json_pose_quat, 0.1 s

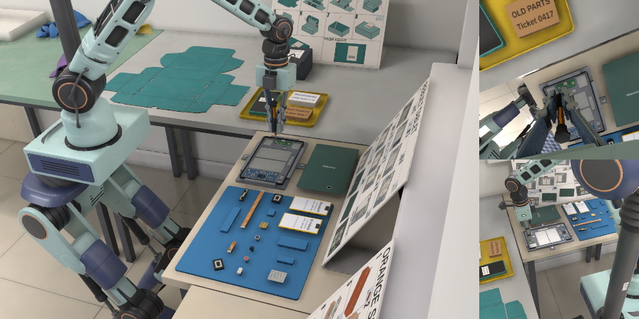R 439 274 843, -1 -8 -100, 99 -11 0, 11. Base. Camera 889 -959 1642, -35 75 -57, 93 37 -8
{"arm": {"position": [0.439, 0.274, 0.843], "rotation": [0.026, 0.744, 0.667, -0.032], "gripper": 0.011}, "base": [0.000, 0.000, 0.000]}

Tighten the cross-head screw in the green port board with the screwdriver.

{"arm": {"position": [0.441, 0.273, 0.840], "rotation": [0.022, 0.881, 0.471, -0.033], "gripper": 0.006}}
